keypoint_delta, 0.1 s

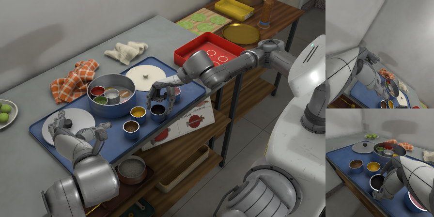R -9 919 942, -21 87 -45, -91 0 42, 36, tips 13 15 134, 16 87 135, 7 47 80, -11 43 71. L -193 641 614, 18 30 94, 98 -1 -19, 104, tips 9 10 133, 25 -112 135, 6 -113 135, -11 -113 131. Base. Camera 966, 1 70 72, 100 -1 0

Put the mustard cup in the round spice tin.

R500500500496500502504500498t499503499i500491499m500500500r500500500 L500500500500500500500500500
